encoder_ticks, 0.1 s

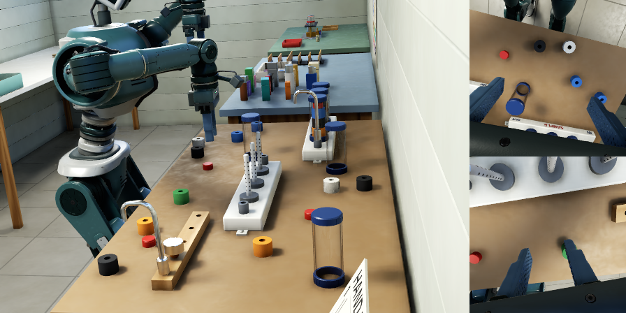R joints 111 64 -104 122 -81 88 52, 379 -260 169, 2 1 -100, 8 -100 -1, 44. L joints 134 39 -92 125 -47 91 -94, 267 110 317, 0 0 -100, 0 100 0, 110. Torso joints 415. Base. Camera 753 -1750 588, -20 93 -30, 98 18 -8
3307,2782,860,3436,1128,3051,2634,44,3573,2490,999,3475,1509,3083,983,110,415,0,0,2048

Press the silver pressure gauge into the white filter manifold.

3329,2894,878,3462,1139,3110,2478,48,3573,2490,999,3475,1509,3083,983,110,415,0,0,2048
